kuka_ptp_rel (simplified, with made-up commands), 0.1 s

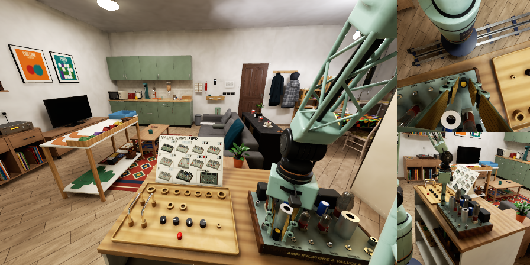R joints 32 1 146 0 33 -165, 331 -190 982, 0 0 -100, 73 68 0, 32. Torso joints 15. Base. Head -17 20. Camera 69 183 1485, 90 -27 -34, -29 -96 0

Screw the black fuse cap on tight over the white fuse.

PTP_REL {A1 0.00, A2 0.01, A3 -0.01, A4 -0.01, A5 0.01, A6 -0.17}
